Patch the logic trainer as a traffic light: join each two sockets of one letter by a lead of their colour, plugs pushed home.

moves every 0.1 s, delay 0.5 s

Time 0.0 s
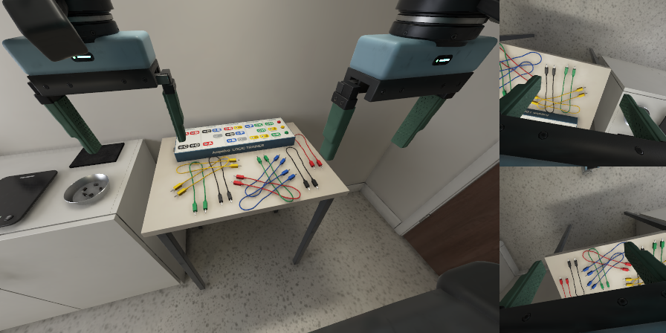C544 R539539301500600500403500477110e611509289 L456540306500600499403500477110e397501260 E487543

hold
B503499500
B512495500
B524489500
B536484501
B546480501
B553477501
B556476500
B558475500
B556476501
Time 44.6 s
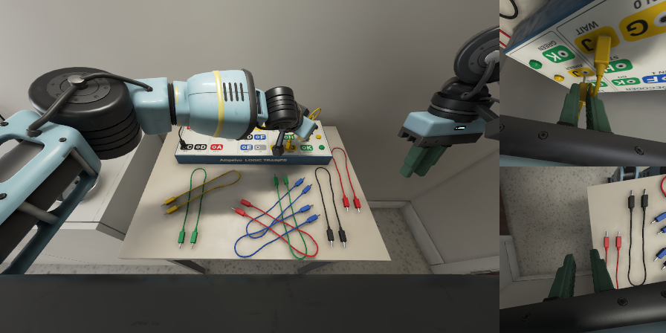C554 R585579303503595470400500491021e632535261 L540599358549572549430500571011e444540303 E500554

L500513501499500501500
L500516501
L501519501
L501519501
L500517501
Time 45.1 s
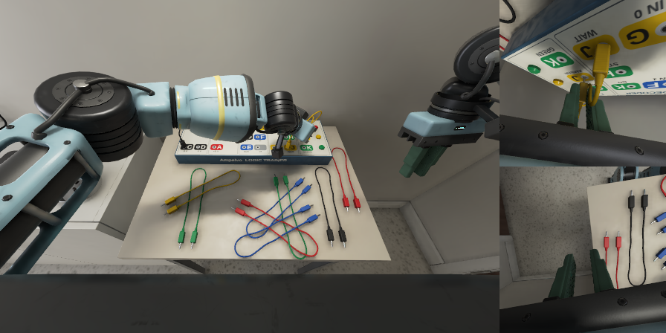C554 R585579303503595470400500491021e632535261 L540601358550571549430500571011e444542303 E500554

L500511501
L500503501
L500502501
hold
hold
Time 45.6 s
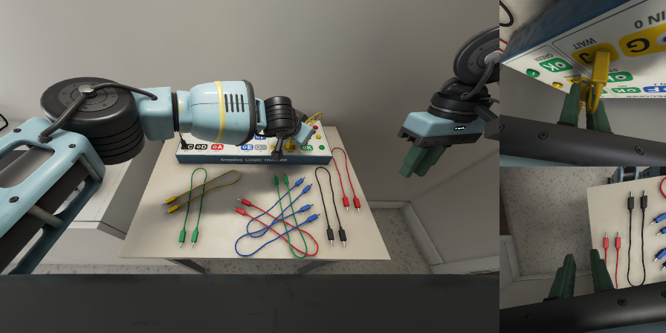C554 R585579304503595470400500491021e633535262 L541602359551570550430500571011e444543303 E500554

hold
L501506502497499503500
L501510502495499505500
L501512503498500503500
L501513502502500499500
L500514502504500496500
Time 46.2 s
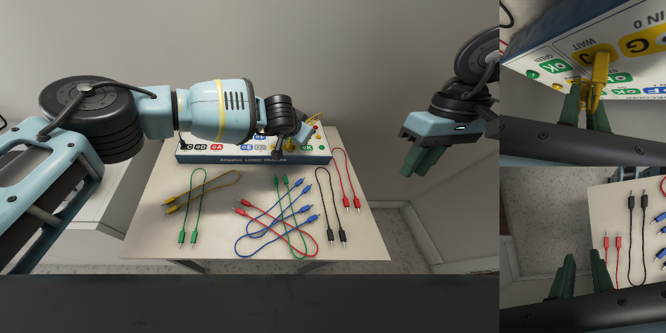C554 R585579303503595470400500491021e632535261 L540602358550571549430500571011e444543303 E500554

L500515502503500497500e497507500
L501515502499500501500e506502499
L502516503494499505500
hold
L501515502
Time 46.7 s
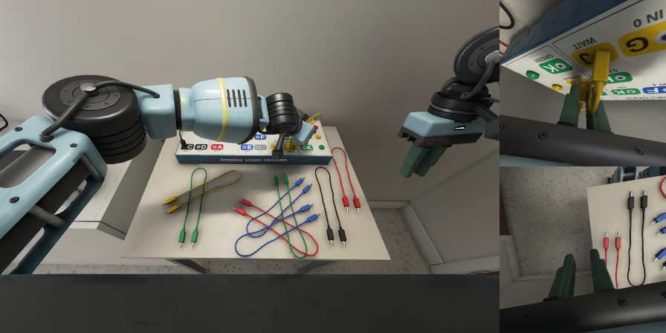C554 R585579303503595470400500491021e633535262 L540603358549572549430500571011e445543303 E500554

L500508502498500502500
L500501501499500501500
L500500501
hold
hold
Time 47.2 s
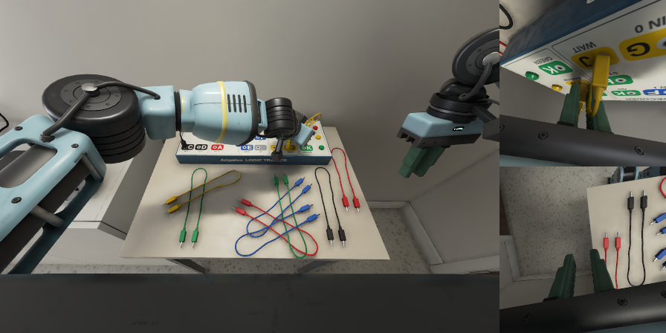C554 R585580304503595470400500491021e633535262 L541604359550571550430500571011e446542303 E500554

L500499501
L500499501499500501511
hold
hold
L500499501500500500500
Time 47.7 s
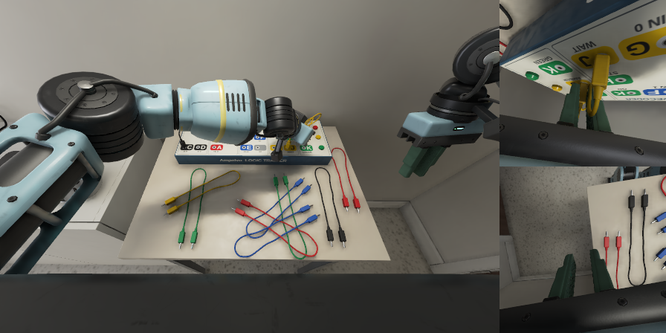C554 R585580303503595470400500491021e632535261 L540603358550571549430500571011e445542303 E500554

hold
hold
hold
hold
L499498499499500501500
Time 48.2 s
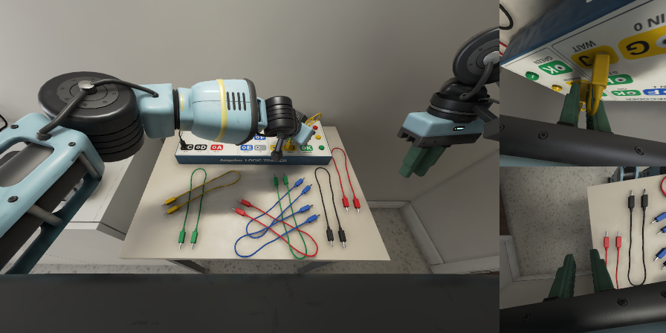C554 R584580303503595470400500491021e632535261 L540603358550572549430500571011e445542303 E500554

L496486496496500504500
L491472492492500508500
L483463487489501512500
L476463482487503514500
L468470478486503514500
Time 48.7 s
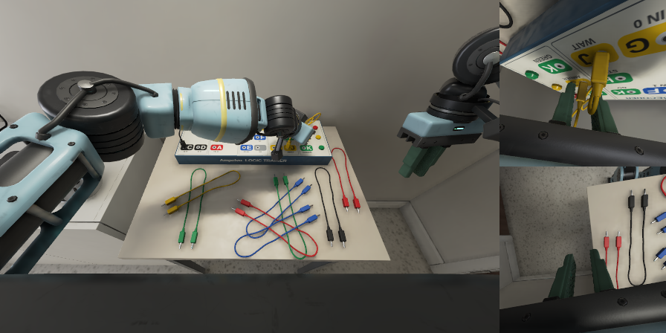C554 R584580303503595470400500491021e632535261 L540603358550572549430500571022e445541303 E500554

L461480477487503514500
L457492477487503514500
L455500477487503515500
L453504477487502515500
L453505477487502515500
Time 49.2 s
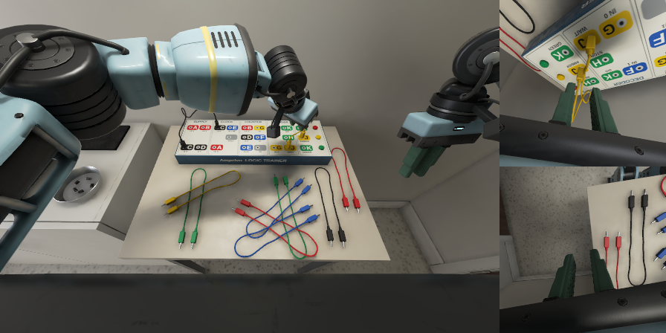C554 R584580303503595470400500491021e632535261 L531587352536587534432500573022e443529302 E500554

L453506477487503516500e486495498
L454506477487503516500e486494497
L453506478488502516500e486494497
L453505478488502516500
L453506477488502516500
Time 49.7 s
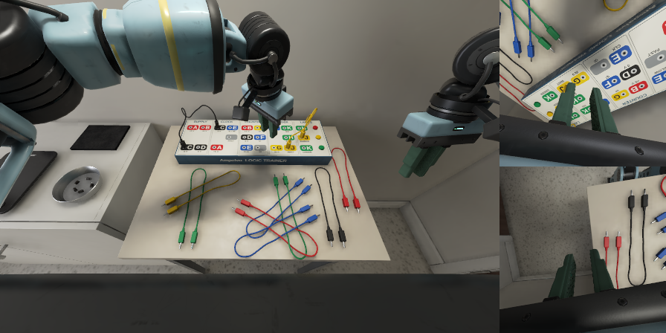C554 R584580303503595470400500491021e632535261 L508584339512599510435500576022e433522301 E500554

L453506477488503516500
L453506477488503516500
L454506477489502516500e488500498
L454510478489502517500e489501498
L456516479489503517500
